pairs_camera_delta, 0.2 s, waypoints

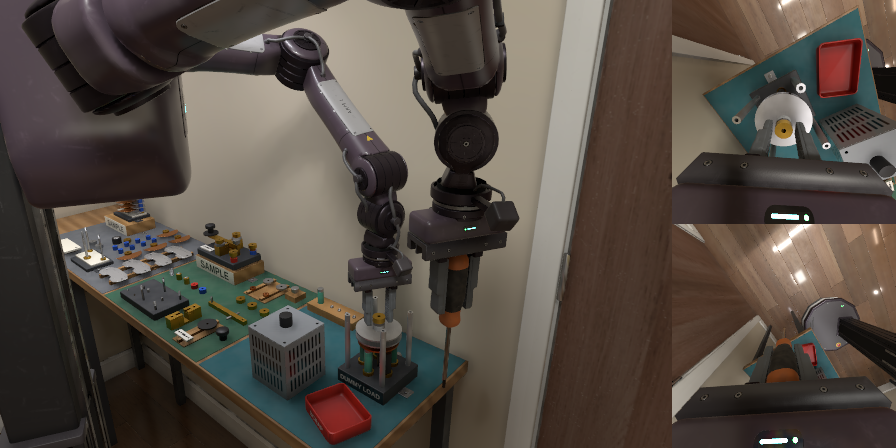R 147 97 623, 1 93 36, -94 13 -31, 29. L 82 178 943, 1 93 35, -96 11 -25, 32. Base. Camera 647, -1 -93 -36

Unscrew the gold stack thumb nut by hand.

R: position x=+0 y=+0 z=+0 grip=-29 | L: position x=+1 y=-1 z=+0 rotation rx=+0.1 ry=+8.7 rz=+3.4 | base forward=+0 left=+0 turn_left=+0.0
